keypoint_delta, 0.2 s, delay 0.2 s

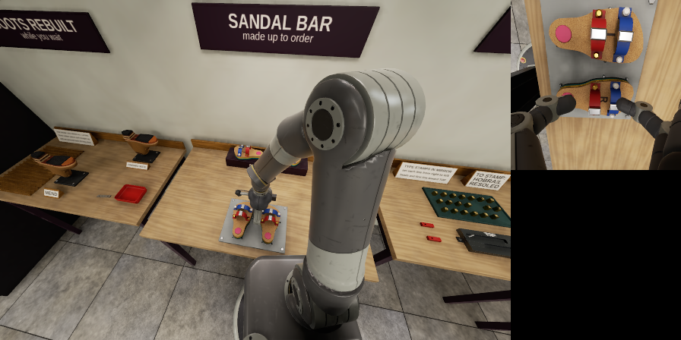R 19 730 373, 0 100 1, 17 -1 99, 57, tips 0 -41 165, 30 124 157, 0 40 169, -30 122 159. Base. Camera 1702, 0 76 65, 100 0 0

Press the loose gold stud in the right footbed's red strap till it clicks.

R455449506499500494500501503t500499501i500501500m500501500r500501498 B500500500
